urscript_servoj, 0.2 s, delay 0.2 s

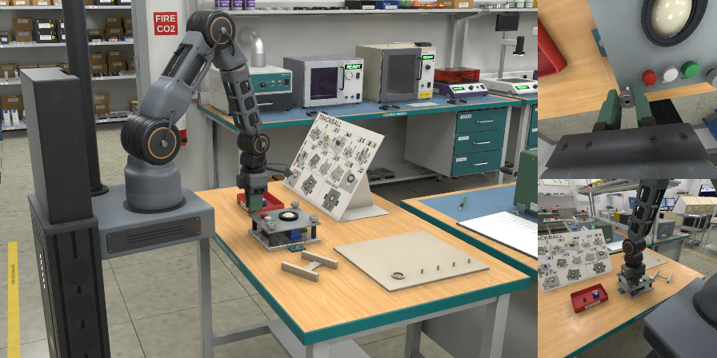R joints -11 30 133 0 17 -161, 375 63 93, 0 0 -100, -15 -99 0, 23. Torso joints 555. Base. Camera -352 -1328 666, 47 83 -30, 87 -49 0
servoj([-0.1946, 0.5233, 2.3198, 0.0062, 0.2961, -2.8018])
rq_move(192)
set_torso([0.555])
set_base([0.000, 0.000, 0.0000])

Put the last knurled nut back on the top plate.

servoj([-0.1935, 0.5463, 2.3122, 0.0078, 0.2805, -2.8033])
rq_move(214)
set_base([0.000, 0.000, 0.0002])
